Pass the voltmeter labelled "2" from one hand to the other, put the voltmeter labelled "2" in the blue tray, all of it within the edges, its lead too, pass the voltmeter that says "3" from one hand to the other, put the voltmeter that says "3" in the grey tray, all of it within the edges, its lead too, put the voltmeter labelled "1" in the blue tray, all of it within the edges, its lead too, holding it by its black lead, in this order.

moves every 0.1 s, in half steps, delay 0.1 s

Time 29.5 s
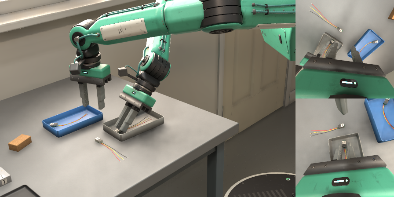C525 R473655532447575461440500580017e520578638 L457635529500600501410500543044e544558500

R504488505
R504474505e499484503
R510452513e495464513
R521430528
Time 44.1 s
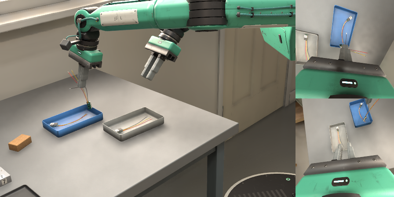C525 R494625560447575461440500580017e517552668 L444631557478598499433486572000e537562513

L510518502e496508506
L508512499
L507506491
L504506479
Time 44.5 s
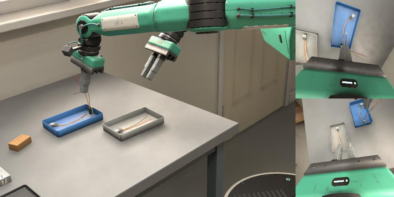C525 R494625560447575461440500580017e517552668 L445635557479598500432486572000e537562513

L502504473
L501504471
L499504472
L495506474
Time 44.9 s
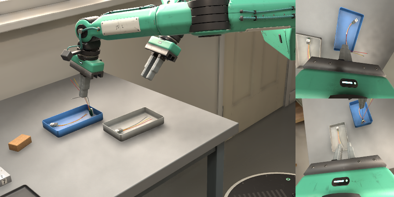C525 R494625560447575461440500580017e517552668 L445636551479598500432486572000e539564510

L492510475
L490514476
L487514480
L486516482
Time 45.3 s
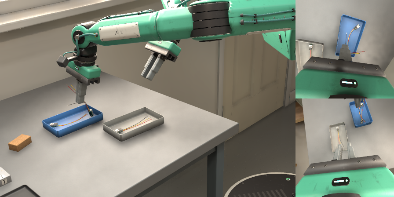C525 R494625560447575461440500580017e517552668 L443639545479598500432486572000e539566509

L486518487
L486518488
L485518491
L485522491
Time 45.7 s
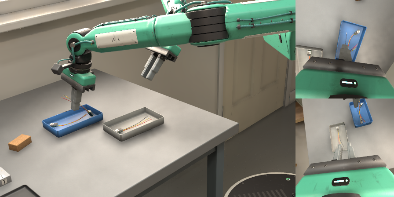C525 R494625560447575461440500580017e517552668 L439643542479598500432486572000e537570511

L486524493
L489524494
L489524496
L490524498
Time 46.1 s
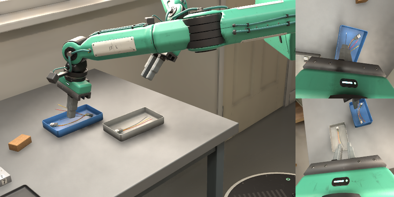C525 R494625560447575461440500580017e517552668 L435649540479598500432486572000e536576517

L495526498
L496522500
L498516501
L501510502
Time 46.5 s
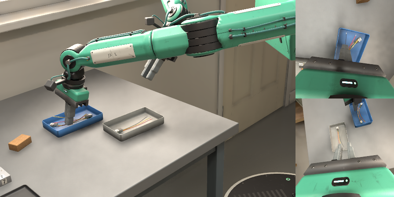C525 R494625560447575461440500580017e517552668 L433655540479598500432486572000e535581521

L503502501
hold
hold
hold
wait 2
